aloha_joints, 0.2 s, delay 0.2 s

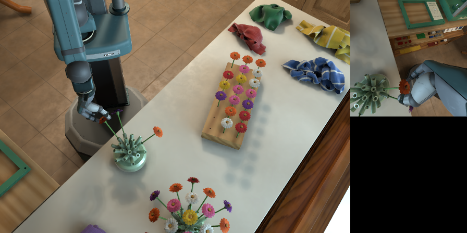R joints -5 10 132 34 114, 447 58 173, 26 57 -78, -22 -75 -62, 24, tips 15 19 124, 15 71 125, 7 44 67. Torso joints 618. Base. Camera 1047 192 1177, -49 11 -87, 18 98 3
[-0.085, 0.173, 2.296, 0.596, 1.990, 0.25, 0.015, 0.019, 0.124, 0.015, 0.071, 0.125, 0.007, 0.044, 0.067, 0.618, 0.000, 0.000, 0.000]

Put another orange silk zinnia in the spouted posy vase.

[-0.088, 0.183, 2.293, 0.588, 1.990, 0.10, 0.015, 0.021, 0.124, 0.016, 0.069, 0.125, 0.007, 0.044, 0.067, 0.618, 0.000, 0.000, 0.000]
